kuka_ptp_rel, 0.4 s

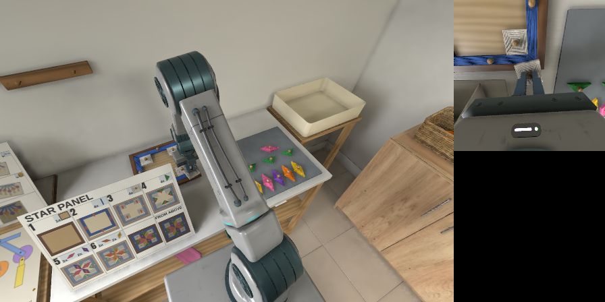R joints -8 43 -6 109 8 28 -8, 544 29 76, 0 0 -100, 9 -100 0, 12. Torso joints 569. Base. Camera -6 117 798, 60 -28 -75, -43 -90 0

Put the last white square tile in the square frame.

PTP_REL {A1 -9.97, A2 4.04, A3 -1.30, A4 -9.42, A5 1.13, A6 5.57, A7 10.68}
GRIP(0.0)
